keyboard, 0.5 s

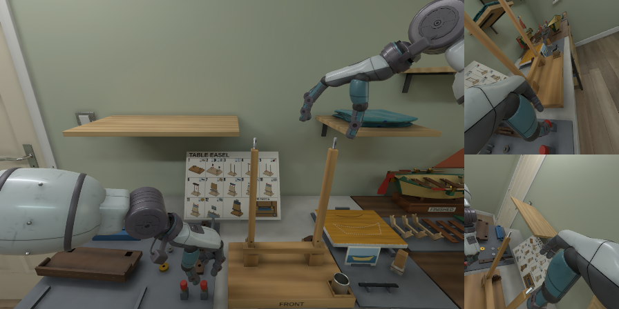R 242 109 537, -16 97 16, -69 -22 68, 100, tips 21 -2 153, 34 118 155, 10 118 155. L -71 490 423, 0 100 0, -86 0 -50, 15, tips 21 -33 153, 23 -83 155, 8 -54 93. Base. Head 0 20. Camera 1389, 0 34 94, 100 0 0

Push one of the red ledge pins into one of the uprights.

L> a1 f31 s1 x1
